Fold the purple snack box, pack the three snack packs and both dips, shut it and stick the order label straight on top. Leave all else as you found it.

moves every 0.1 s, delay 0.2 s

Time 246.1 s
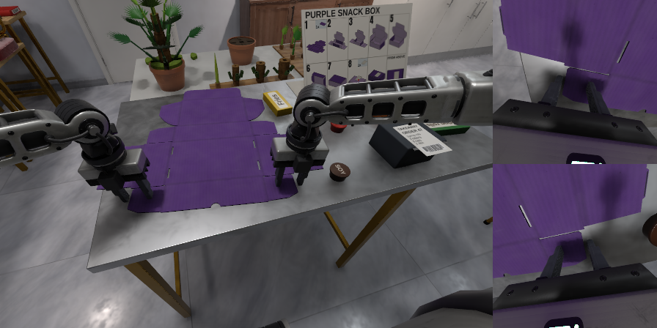C547 R524611336494600499599506512045e592537311 L435611325506600501599494512046e391540267

R490500495500497504500 L507500491500498496500
R488500491499496504500 L506499482500497496500
R486500486499495504500 L504500474500496497500
R485500483499493503500 L503500469500495497500
R484500482499493503500 L503500467500494497500
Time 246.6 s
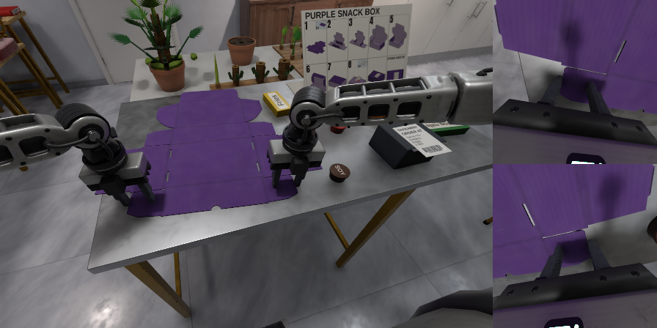C548 R523612335494600499599506515047e591537312 L436612321506600501599494516047e389540265

R484500482499493503500 L504500468500494497500
R485500484499494504500 L504500471500495497500
R487500487499496504500 L505500479500497497500
R488500490499497503500 L505500487500498497500
R490500493499498503500 L506500493
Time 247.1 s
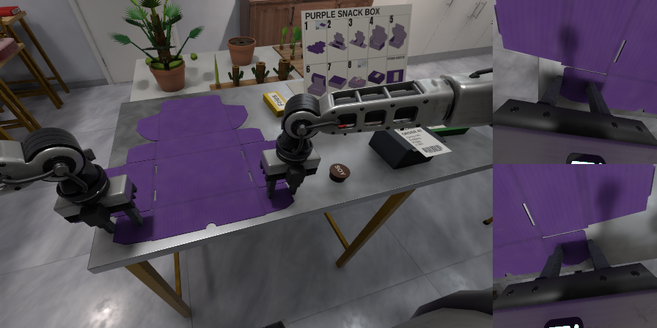C548 R519612328494600498597506525047e589538313 L434612305506600502596494526047e381540254

R491500495
hold
hold
R493496498499499504500 L509496502501500496500
R493491500498499506500 L510491503501500495500
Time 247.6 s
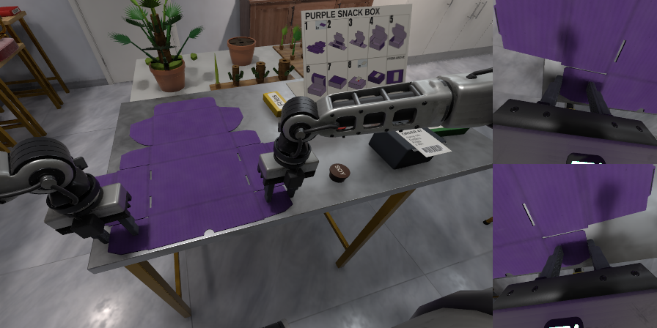C548 R518612326495600498596506528047e589538313 L433612301506600502596494528047e380540252

R492484500497499511500 L511484504503500490500
R490480498496500515500 L512480503504501486500
R486478496496500516500 L514477504505501484500
R482477494496499515500 L518478505505501485500
R476479492496499513500 L525480506504501487500
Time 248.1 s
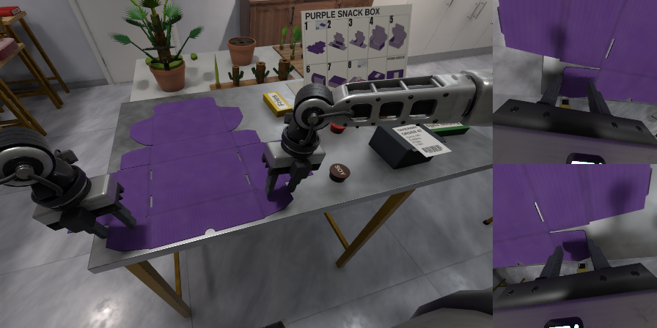C547 R517605327483598495594518527047e594537310 L435605302517598505594483528047e378539248

R471485491497499510500 L530484508503501489500
R469490492499500506500 L530489509e508497517
R465496490e478499515 L534496510
R464504490e472501517 L536505511
R467511491e472503515 L533511510
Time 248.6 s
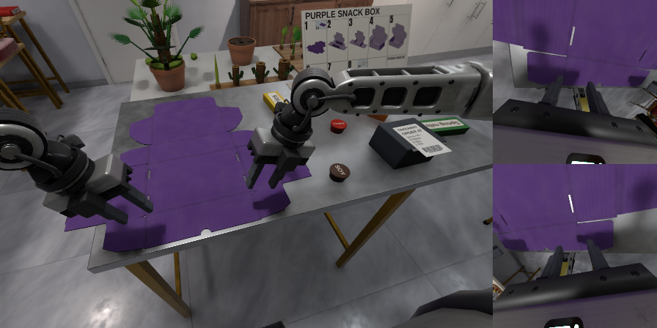C547 R504597322468594490590534527045e593536311 L448597306532594509590466526045e378537249

R474516492 L527516508
R480518494 L520518505
R488519497 L512519503
R495513499 L504513501
R510492502500500500500 L490492498
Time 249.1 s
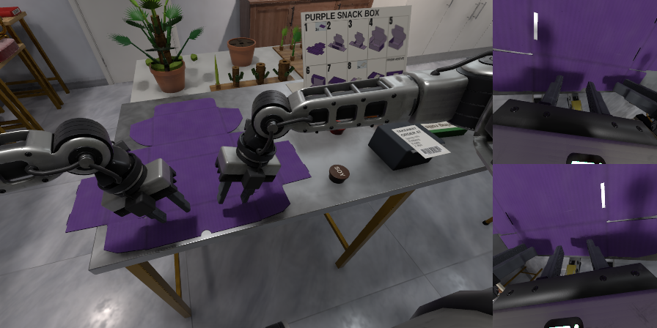C548 R490605318467594490590534527045e579540318 L463605310532594509590466526045e387541262

R523470506500500499500 L477470494500500501500
R529458509502500495500 L471458491499500505500
R530460511503500490500 L470459493497500510500
R525470520503500489500 L468470504497500511500
R519482532503500491500 L467482517498500510500
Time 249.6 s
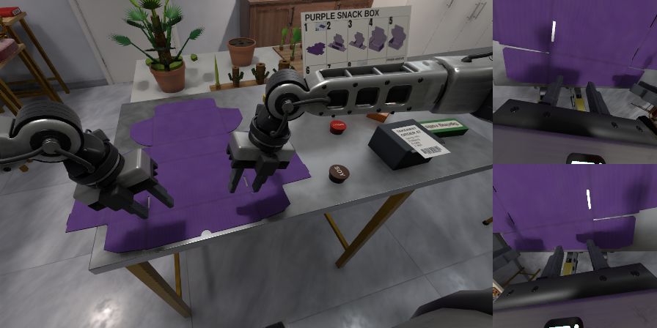C547 R498595321472596492592529528045e584536316 L454595308528596509592471527045e383537258

R512494543504500493500 L466494530499499508500
R509501550504501495500e489495505 L466501538500499506500
R507506552504501495500 L466507540501500505500
R505508551503500496500 L468509540501500505500
R502514549503500497500 L472514540501500504500
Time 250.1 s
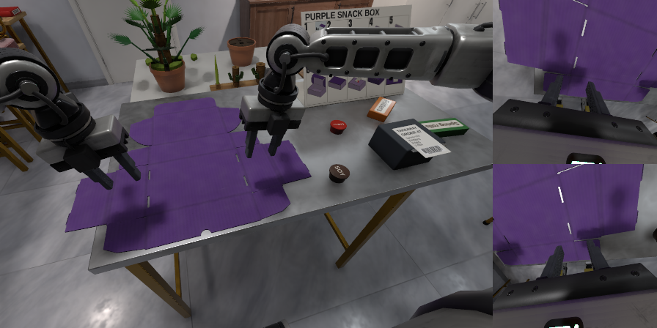C548 R506588341485599499595515528045e583529316 L436588320514599507595485528045e384530259

R500520547502500498500 L476520540501500503500
R497525545 L478525540501500503500
R495528544501500499500 L480528539
R494529542 L482529539500500501500
R494528539501500499500 L484527537
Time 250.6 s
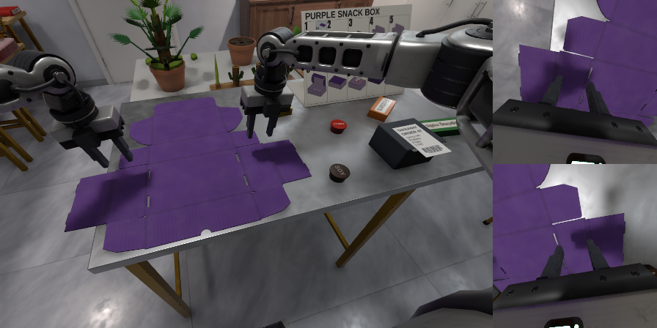C548 R506597366489599501595510529045e570533321 L422597341508599507596490528045e392535269

R496519526 L490518524
L496508509501500501500
hold
R500500500
L500500501
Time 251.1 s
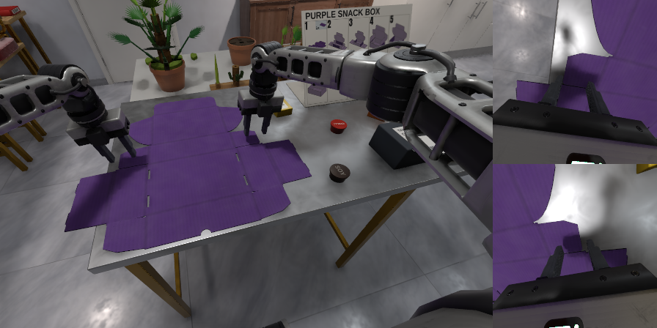C548 R505606380490599502595509529045e554540323 L416606353507599507596491528045e405541279

hold
R500498499 L501498499
R502487493 L502487493
R504475485 L503475485
R508478469 L507478470499500500500e472483481
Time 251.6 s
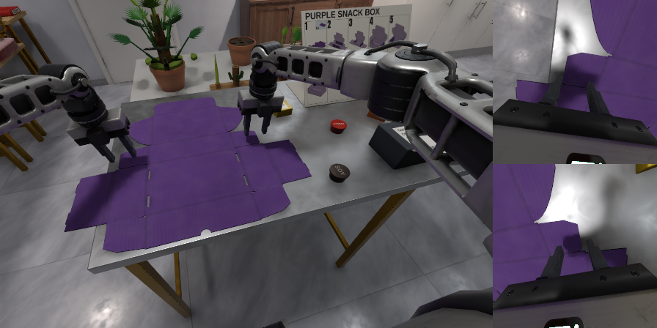C548 R505606379490599502595509529045e554540323 L417606353507599507596491528045e404541278

R512492455499500500500e543489493 L512492457
R514501448498501499500e542491490 L513500449498500499500
R514500447498501499500 L514500447498500499500
R514501447497500500500 L514502447498501499500
R514501447 L514501448498501499500
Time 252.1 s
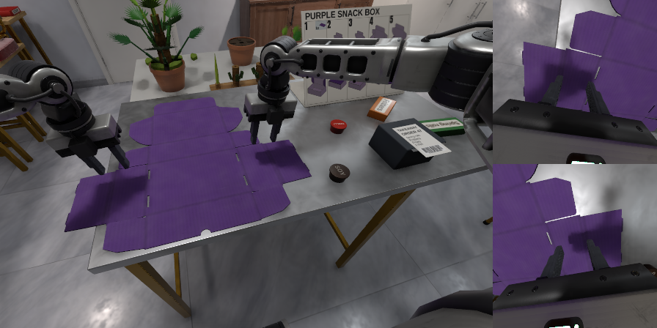C547 R510599359491600502596508528045e573533320 L422599334507600506596492528045e390534267

R514501447498500499500 L513501448
R513503448498500499500 L513502449498500499500
R510513459 L511513460
R507525473498500500500 L507525473498500500500
R504526486498500499500e502506499 L504526487
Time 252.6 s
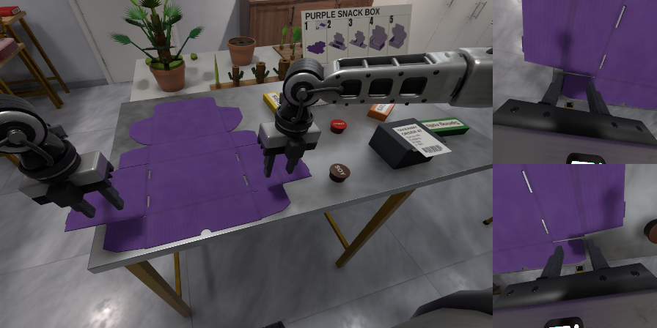C547 R517600332491600499596509528045e589533313 L429600307508600504596491527045e379533251

R501519495 L502520495
R499514499500500499500 L501515499499501501500
R499514500 L501513501
R496509500501500499500 L504509502
R493503498 L506504502
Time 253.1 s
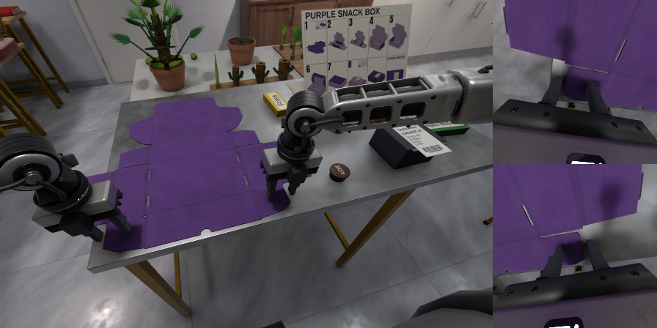C548 R519611327493600498596508527045e591536312 L431611302507600502596493527045e378538249

R491502498 L509502503
R490501497499500501500 L511501503
R492497498499500503500 L509497502501500497500
R492492498498499506500 L509492502502500494500
R491485498498499510500 L510485503503500490500
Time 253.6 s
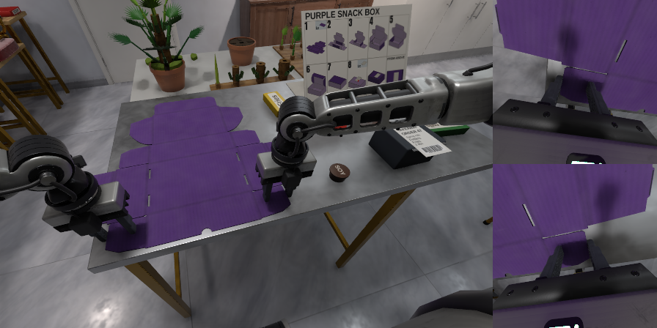C547 R517612326495600498596506527047e588537314 L432612302505600502596494527047e380539252

R490480497497500514500 L511479503504501487500
R486477496496500516500 L514477504505501485500
R483477495496499515500 L518477505505501485500
R477479493496499513500 L523480506504501486500
R476482493497500509500 L524483506502500490500
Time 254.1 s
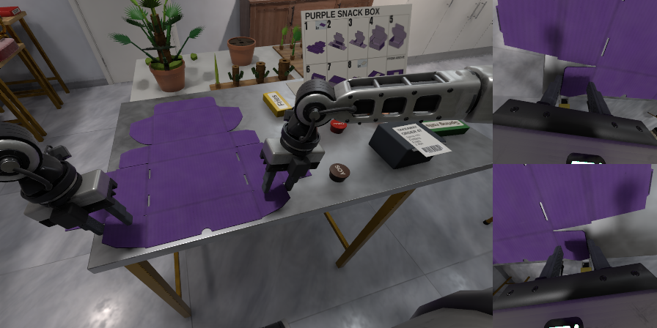C547 R514603326478597494594523526045e594536310 L435603303522597507594477527046e377537246

R470488492499500506500 L530488508e506497515
R465495490 L535495510e513496527
R464504490 L536504511
R466511491 L534511510
R472516493 L528516507
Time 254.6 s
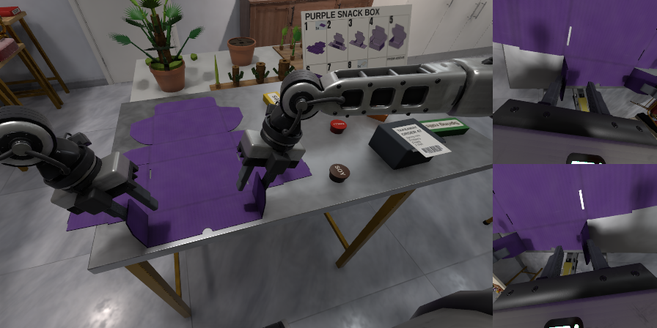C547 R501597322467594491590534526045e589536313 L448597307532594509591466526045e379537251

R479518494e480507508 L520518505
R488518496e485505505 L512518504
R494515498 L506515502
R508496503 L492496498
R522472507500500499500 L479472494500500501500
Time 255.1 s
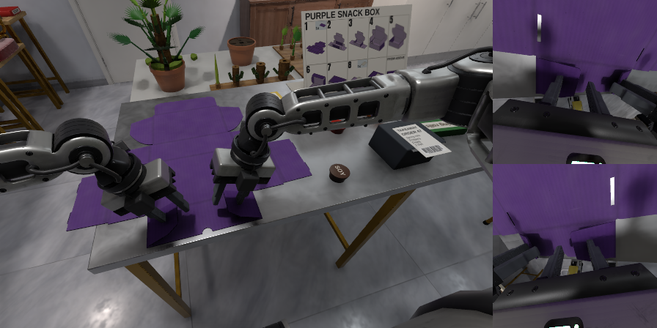C547 R488605318467594491590534526045e576539319 L461605311532594509591466526045e387541262

R530458508501500495500 L470459492499500505500
R530459509503500490500 L469459492498500509500
R525469519503500489500 L468469503498500510500
R520481531503500491500 L467480516498500510500
R514493542504500493500 L466493529499500508500
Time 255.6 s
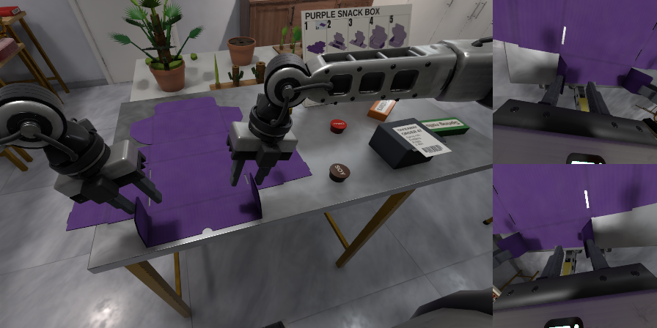C547 R498592321473596493592527526045e584532316 L451592308526596508592473526045e382534256

R510500549504500494500 L467501537500500507500e507495510
R507505552504500495500e485498506 L467506540501500506500e509497514
R506508552503500496500 L469507541501500505500
R503513549503501497500 L472513541501499504500
R501520547502501498500 L475520540500499503500
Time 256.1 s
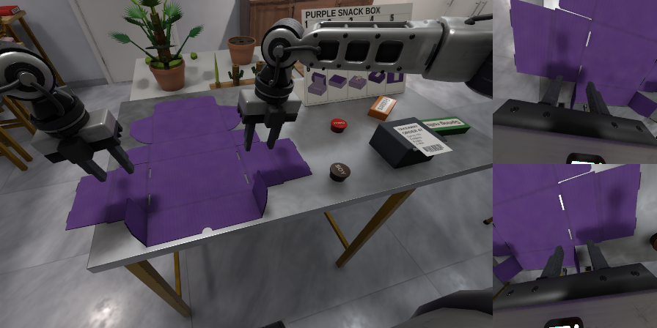C548 R505588346486599500595513528045e580528317 L432588325512599507595487527045e385529260

R498525546502500499500 L478525540500500502500
R496528544 L480528540
R495529541501500499500 L482529539501500502500
R494527540 L484527537
R496519528 L489519526
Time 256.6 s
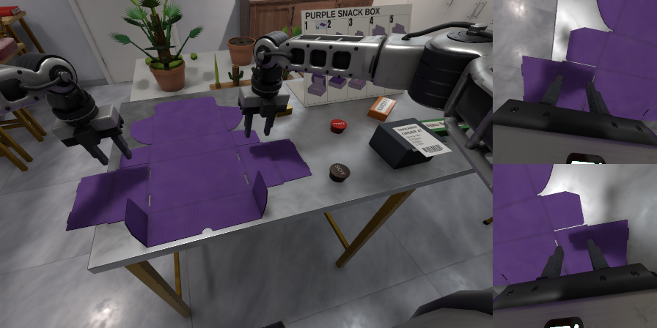C548 R505600370489599502596510527045e567534322 L419600346508599507596490527045e395535271

R498509512 L495509511
hold
hold
R500506501501500499500 L500506501
R500512502 L501511502500500501500
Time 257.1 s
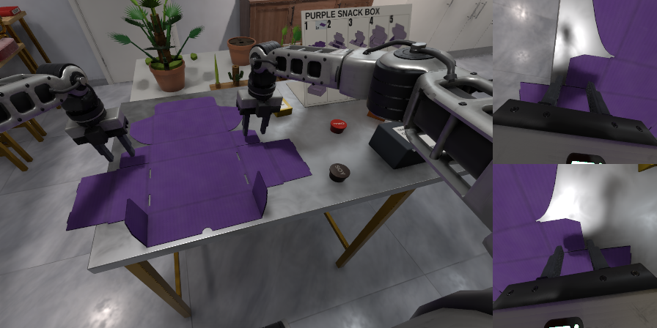C547 R504606380490599502596509528045e554539323 L415606354507599507596491527045e405540279

R500515501500500499500 L502514501
R500513501500500499500 L503513501499500501500
R496507500 L505509502
R493503499 L507503503
R491502498 L510502503
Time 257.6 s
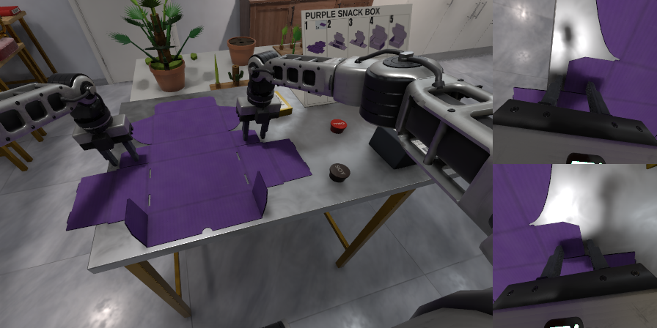C548 R504612380492600503596507528045e552542323 L416612355506600506596493527045e408543280

R489501497 L511501503
R491497497499499502500 L509497502501500497500
R491492497499499506500 L509492502502500494500
R490484497498499511500 L510484503504500490500
R489479496496499514500 L512479503505501486500
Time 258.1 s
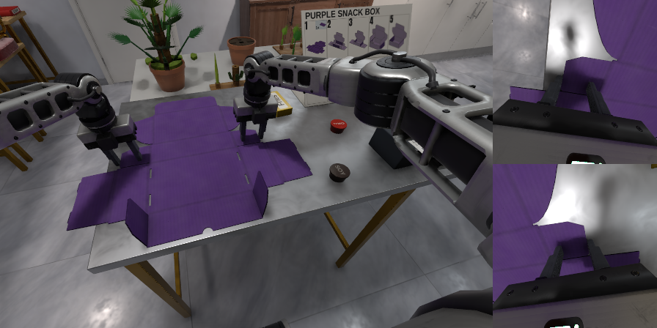C548 R502611380492600503596507527046e550542323 L417611355505600506596493528047e410543281

R486477495495499515500 L515477504504501485500
R482478494496500514500 L519477505504501486500
R475480493497500512500 L526479507504501487500
R468484491497499511500 L532484509503501489500
R459493488 L540494511
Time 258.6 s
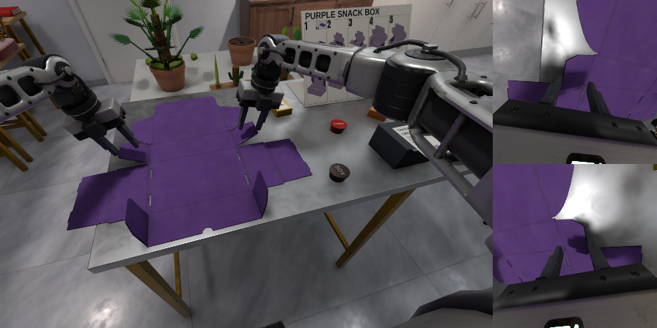C547 R499600379473596498593526526046e556540323 L420600357523596513593474527047e403541278

R454505486 L547506513
R452520486 L548520513500501496500
R459534488 L541533512
R472543492 L528542508
R478526496 L522527508
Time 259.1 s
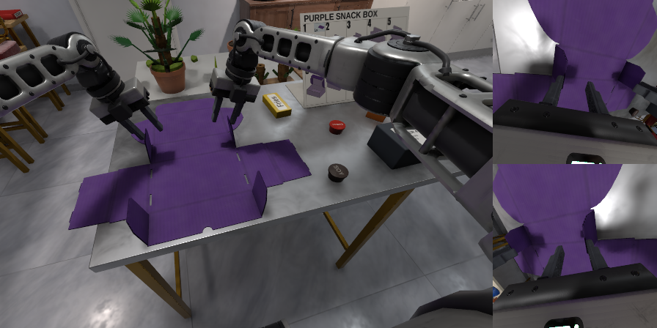C547 R480593375466594497590533528044e548537325 L439593363530594516591467525045e410538284

R487513495 L514515502
R494512498 L505512501
R508494503 L490494498
R523471506500500499500 L477471494500500501500
R530458509501500495500 L471457492499500505500
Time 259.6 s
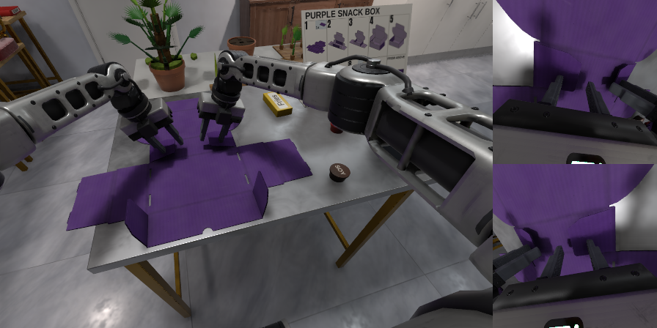C548 R473606371466594495590534527044e540544321 L447606363531594514590466526045e419545285

R531459508502500491505e516469502 L470459490497500509505
R536471502503500490500e523475502 L468471483496500510500
R542484494502500491508e535484499 L467485474497500509507
R546497488501500493500 L468497466498500507500
R548505484501500494508 L468505461498500505508
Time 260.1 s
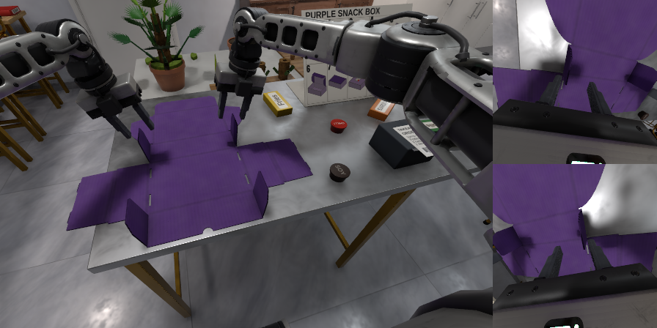C548 R490588374477597499594522528058e551532323 L431588357519598511594478527058e408534281

R549509482500500495500 L468509459497500504500
R548510483500500496511 L468511459497500503511
R543516484499500496500 L472517463497500503500e474499471
R537524484498500496513 L476524467497500503514
R530534486498500496500 L482533473497501502500
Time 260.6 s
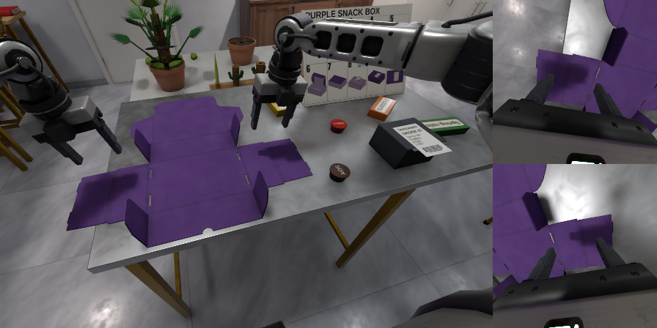C548 R515591366487599501595513528077e575531319 L414591336511599507595487528076e388533265

R523538489498499497500 L486538477496501501500
R513526493 L493526487
R505510497
hold
hold
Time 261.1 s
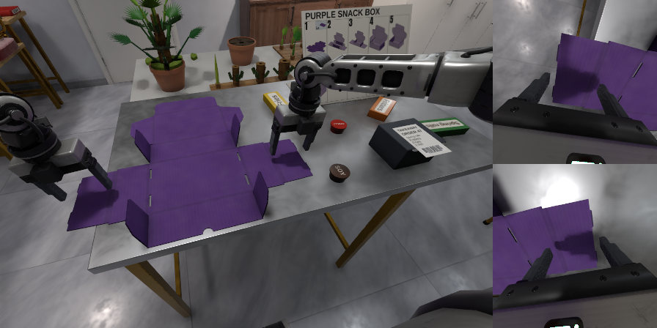C548 R528606360491600498595509528090e586536315 L407606325508600502596491527090e382537255

hold
hold
R499500501
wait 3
R500505500 L501507500
R499511499 L502513501500500499500
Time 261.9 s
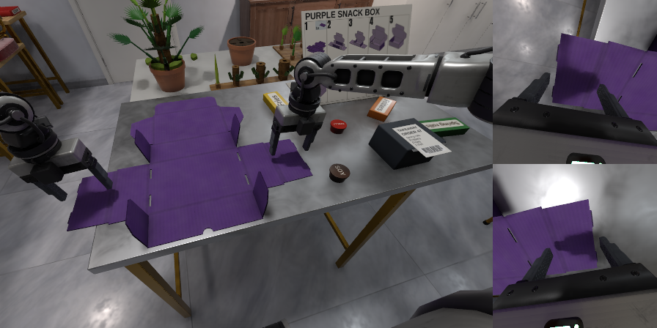C548 R527606360491600498596509528090e585536315 L407606325508600502596491527090e382537256

R499515499500500499500 L502515501
R499514499 L503513501
R496508499 L506509501
R492503498 L508504502
R489502497 L510501503
